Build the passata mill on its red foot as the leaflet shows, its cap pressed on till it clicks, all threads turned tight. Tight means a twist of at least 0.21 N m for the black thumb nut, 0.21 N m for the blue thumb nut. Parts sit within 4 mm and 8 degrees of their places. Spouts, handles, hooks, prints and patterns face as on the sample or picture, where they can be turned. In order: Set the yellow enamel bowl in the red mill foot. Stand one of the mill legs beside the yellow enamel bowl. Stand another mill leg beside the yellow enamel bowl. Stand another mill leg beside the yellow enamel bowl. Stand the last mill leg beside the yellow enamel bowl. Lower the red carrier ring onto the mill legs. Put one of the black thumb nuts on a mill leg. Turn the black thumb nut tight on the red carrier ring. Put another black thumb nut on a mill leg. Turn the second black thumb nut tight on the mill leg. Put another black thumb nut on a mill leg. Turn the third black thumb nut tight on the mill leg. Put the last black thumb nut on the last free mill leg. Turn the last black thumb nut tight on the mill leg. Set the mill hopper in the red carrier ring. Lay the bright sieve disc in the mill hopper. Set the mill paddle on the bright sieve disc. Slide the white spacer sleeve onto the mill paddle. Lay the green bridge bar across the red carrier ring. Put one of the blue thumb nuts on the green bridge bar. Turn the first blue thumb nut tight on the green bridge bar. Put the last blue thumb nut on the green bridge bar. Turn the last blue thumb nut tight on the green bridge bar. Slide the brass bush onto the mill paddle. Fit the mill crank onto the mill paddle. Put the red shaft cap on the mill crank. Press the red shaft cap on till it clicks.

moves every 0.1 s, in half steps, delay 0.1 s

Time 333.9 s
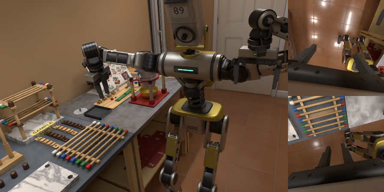C525 R450600475507599512550486585030e432567536 L593581424500600500418500557110e656560432

R487518538502508502500
R478528563501512504500
R473534581502512502500
R472536588502514502500
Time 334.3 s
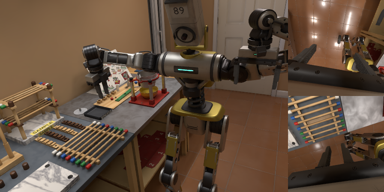C525 R446605486506599512556487582030e432571545 L593581424500600500418500557110e656559432

R479530573501512504500
R487518547502506502500
R491510527502504500500
R492510523502504500500
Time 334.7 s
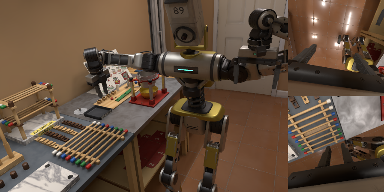C525 R442610499505599512562487578030e436579560 L593580425500600500418500557110e656559432

R492512523
R492510523500504502500
R492508523500504502500
R491510525502504502500e514500525 Le498500500
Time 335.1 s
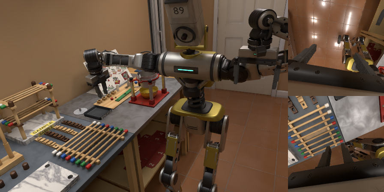C525 R440613504505599513564487575030e438582565 L593580424500600500418500557110e656559432

R483520548502508502500
R470534578501514504500
R461538591501516504500
R460542586501514504500e564486571 Le500500500
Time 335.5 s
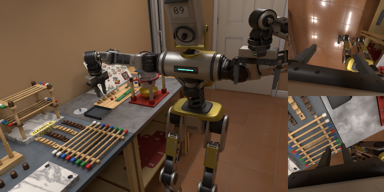C525 R435618517503599513570489570030e445583576 L593580424500600500418500557110e656560432

R456542584503514505500e564462560
R452538585503516505500
R447538582501516506500
R443540577501516506500
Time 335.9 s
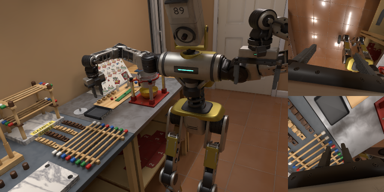C525 R426626534502599514577489563030e458578590 L593581424500600500418500557110e656560432

R440540574501516504500
R436540572501514504500e511502508
R433540569501514504500e502506502
R431540567501516506500e491504494
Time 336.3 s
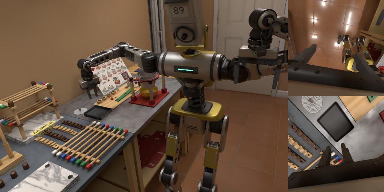C525 R411636553500599515585492552030e464577593 L593580424500600500418500557110e656560432

R427540564501516506500e482508489
R426540560501514506500e475510483
R425540557501514506500e464512475
R423540557501514504500e459514468
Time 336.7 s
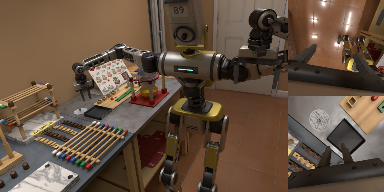C525 R396644566498599515590495543030e460578591 L593580424500600500418500557110e656559432

R423542555501516506500e452514461
R425546554501516506500e451516455
R442552542499514504500e454518453
R457556527499512506500
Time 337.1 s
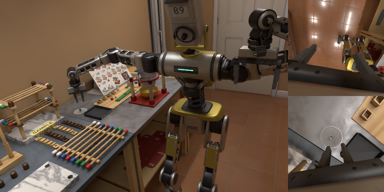C525 R378655580497599516595498530030e450582582 L593580424500600500418500557110e656560432

R474548511501508504500
R489534502
R498520498
hold
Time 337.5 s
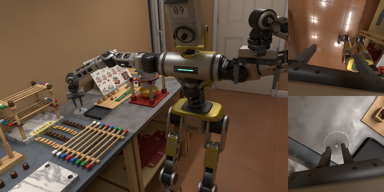C525 R374665583496598517597499526030e443584574 L593580424500600500418500557110e656560432

hold
hold
R502512500498502502500
R504526501
R502530500
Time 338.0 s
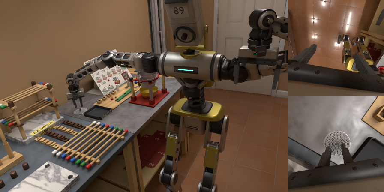C525 R374666583495599516597500525030e443585574 L593580424500600500418500557110e656560432

R500528500
R500518500
R500508500
hold
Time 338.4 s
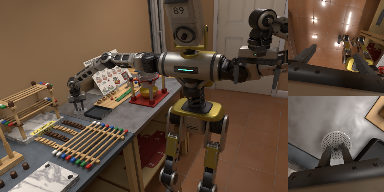C525 R374672583495599516597500525030e441586571 L593580424500600500418500557110e656560432

hold
R500500500500500500470
hold
hold
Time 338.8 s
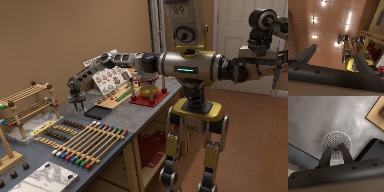C525 R374672583495599516597501525026e441586571 L593580424500600500418500557110e656560432

hold
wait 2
R500486500500498500500
R502472498500496500500
R514458488500486500500
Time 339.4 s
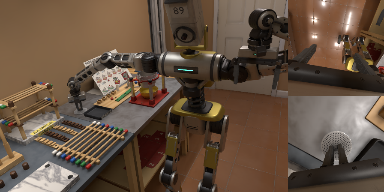C525 R374671583495599516597501526013e442585572 L593580424500600500418500557110e656560432

R527448476500476498500
R543442463500470500500
R558444452500466500500
R567446445500464500500e558478551
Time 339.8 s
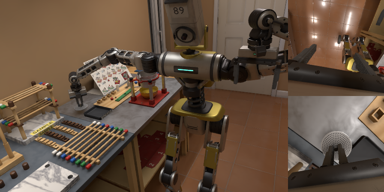C525 R380660578493599515591500541013e451581583 L593580424500600500418500557110e656560432

R572450442498466500500e557486545
R572452440498466498500e547484533
R572454438500464498500e542482526
R572454438498464498500e537488521
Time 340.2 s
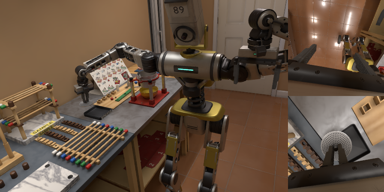C525 R395648566488598513577501564013e463577593 L593580424500600500418500557110e656559432

R572454438498464498500e532488516
R571456436498464498500e526490513
R569458433500464498500e515496507
R568458429498464498500e504502501
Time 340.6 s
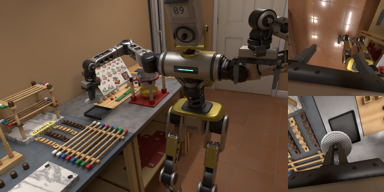C525 R411638552485598509557501582013e470574597 L593580424500600500418500557110e656559432

R566460427499464496500
R563462424499464496500
R561464422498464498500
R557464421500464498500
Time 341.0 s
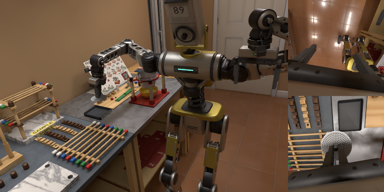C525 R423629539483598506535500594013e470574596 L593580424500600500418500557110e656559432

R555466419500464498500e441516465
R554468414498464498500
R550470414498464498500
R549472411500464498500
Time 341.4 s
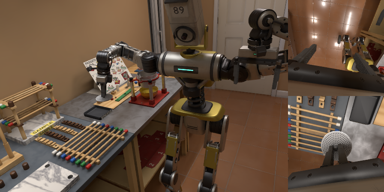C525 R438620518483599500505500600013e458576589 L593580424500600500418500557110e656559432

R547472409500466500500
R543474408500466500500
R541476406498464500500
R540476404498464498500
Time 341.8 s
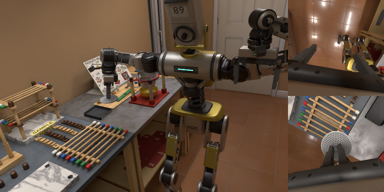C525 R447615501483599497481500598013e439580568 L593580424500600500418500557110e656559432

R540478404500464500500e459512367 Le500500500
R540480404500464500500e475492378 Le500500500
R538478403500466500500e489472392
R537478409498468500500e498462410
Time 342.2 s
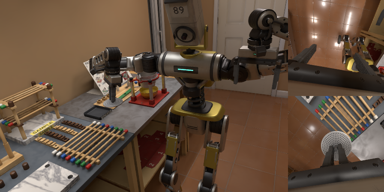C525 R456610480485599493455500589013e430582539 L593580424500600500418500557110e656559432

R533482421498470500500e507454428
R523488441498478500500e508458455
R513492464498488500500e507472475
R507496485498494500500e504486491
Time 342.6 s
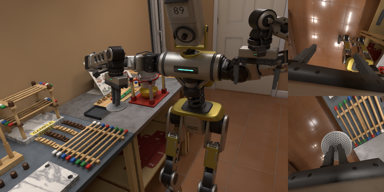C525 R464605460487599489434500575013e431573522 L593581424500600500418500557110e656559432

hold
hold
hold
B499500500
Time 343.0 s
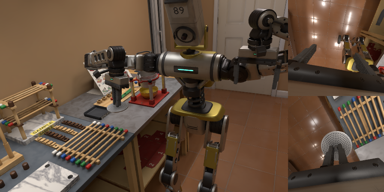C525 R465605458488599488432501573013e431571521 L593580424500600500418500557110e656560432

B494500500
B485500500
B474500500
B463500500
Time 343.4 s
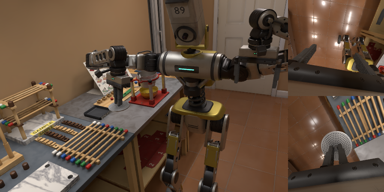C525 R467605462488599488432500574013e433572523 L595581428500600500418500557110e658560435

B455500499
B448500499
B442500500
B437500500
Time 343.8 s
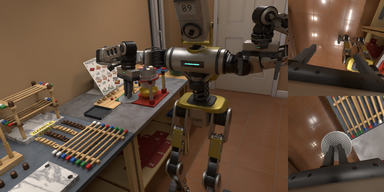C525 R477605480488599488432501574013e442572540 L606581446500600500418500557110e667560451

B435500499
R500498500 B435500499
B436500500
B439500500
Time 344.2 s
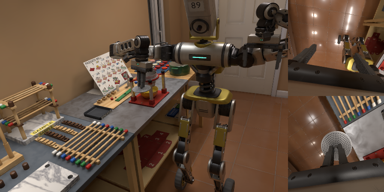C525 R492605506488599488433501574013e457572565 L620580471500600500418500557110e682560476

B444500499
B451500499
B458500500
B467500500
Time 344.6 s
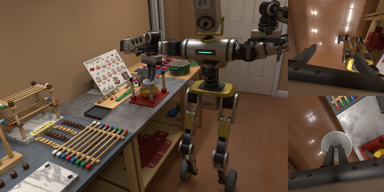C525 R504605527488599488433501574013e470572587 L632580492500600500418500557110e694560498

B477500500
B488500500
B497500498
B501500490
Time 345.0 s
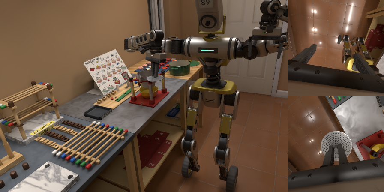C525 R509605534488599488433501574013e475572597 L637580500500600500418500557110e700560507

B501500479
R500500502 B500500467
B499500456
R500500502 L498500500 B499500447
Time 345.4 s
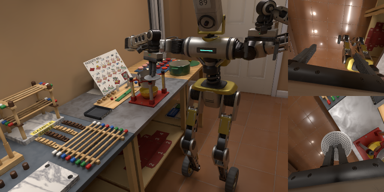C525 R504605541487599489439501579013e476572604 L630580497500600500423500563110e695560501

B499500439
B500500433
B500500428
R498500502 B500500425
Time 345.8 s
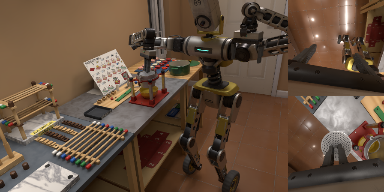C525 R497605561485599492455501589013e481572628 L611580494500600500436500577110e677559486

B500500424
B500500425
B500500428
L500500500 B500500433
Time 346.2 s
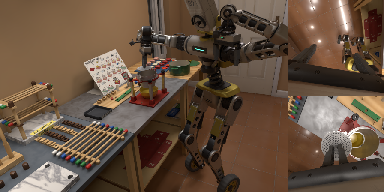C525 R493605584484599495474501597013e493572655 L591580494500600500454500589110e651559471

B500500439
R500498498 B500500447
B500500456
B500500467
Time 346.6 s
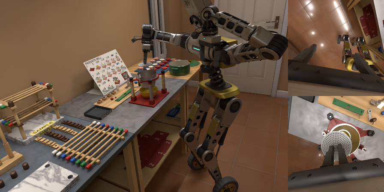C525 R494605605483599498493501600013e508572675 L573580498500600500471500596110e627559464

B500500478
R500500498 L502500498 B500500490
hold
hold
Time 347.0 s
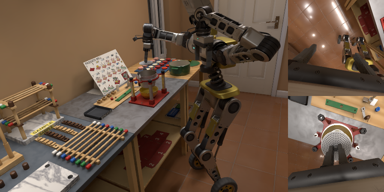C525 R496605613483599499501501600013e514572681 L566580500500600500478500598110e618559463

hold
hold
R500512500
R500526502
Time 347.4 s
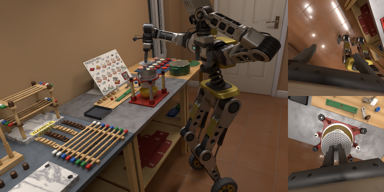C525 R496605612483599499501501600013e514572681 L567580500500600500478500598110e618560463

R499550504
R500570502
R500586500
R500594500
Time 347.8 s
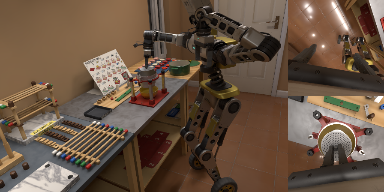C525 R496618613483599500501500600013e515576683 L567580500500600500478500598110e618560463

R500590500
R500578500
R500556500
R500534500
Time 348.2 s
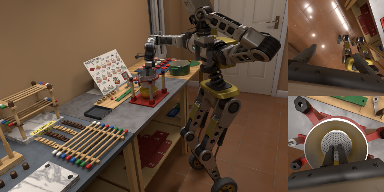C525 R496635613483599500501501600013e515585684 L567580500500600500478500598110e618560463

R500514500
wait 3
R500500500
R500502500
R500506502
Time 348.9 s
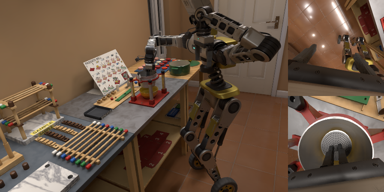C525 R496640613483599499501501600013e516586684 L567580500500600500478500598110e618560463

R500510502e500494500
R500514500e499498496
R500516498
R500518500
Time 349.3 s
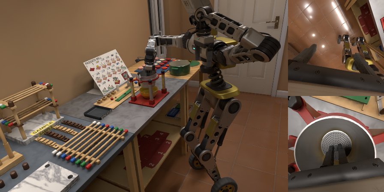C525 R495642613483599500501501600013e516586685 L567580500500600500478500598110e618560463

R500514500
R500506500
hold
hold
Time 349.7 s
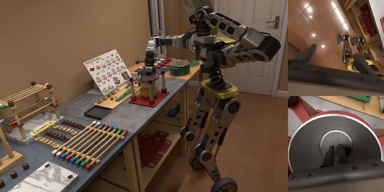C525 R495645613483599499501501600013e516588684 L567580500500600500478500598110e618560463

R500502500502500500511
hold
R500502500500500500500
hold
hold
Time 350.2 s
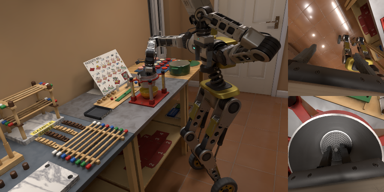C525 R495645613483599500501500600024e515588684 L567581500500600500478500598110e618560463

hold
hold
R500486500
R500470500
R500444502500504498500
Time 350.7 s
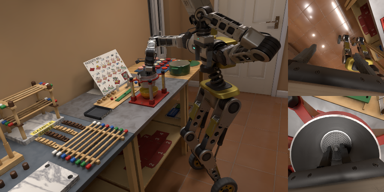C525 R495643613483599500501500600024e515587684 L567580500500600500478500598110e618560463

R497422506499508496503
R486414520497514495500
R475416536497518493500
R463436556499518494500
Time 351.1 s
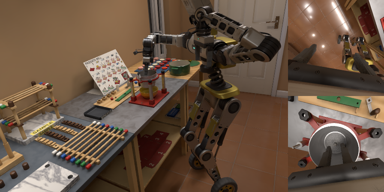C525 R493626616486599500509502600027e516582686 L567580500500600500478500598110e618560463

R450460572499518494500
R445482581499516494500
R442498585499514496503
R442510585499516496500e528502525
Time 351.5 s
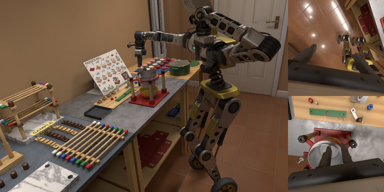C525 R482619632491600500522502598027e522580692 L567580500500600500478500598110e618560463

R442516583499516496500e521500518
R443522581501514496500
R445528581501514496500
R447536582501516496500
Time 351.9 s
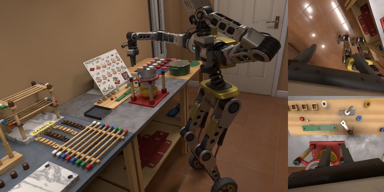C525 R471622648494600500532502595030e527581696 L567581500500600500478500598110e618560463

R447542578501516496500
R448548574501514496500
R451552570501514496500
R462556554500514498500
